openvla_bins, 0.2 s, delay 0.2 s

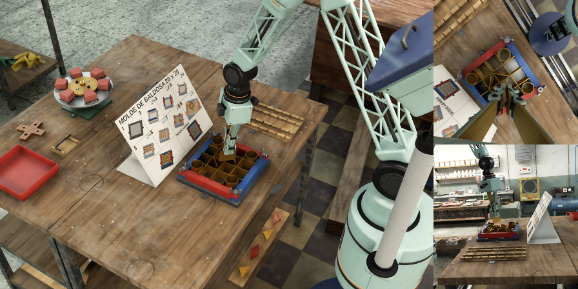R 44 14 1830, -9 73 67, 26 67 -69, 2. Base. Camera 1403, 0 -73 -68

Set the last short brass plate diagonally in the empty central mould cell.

128 132 131 128 128 128 0 128 128 128
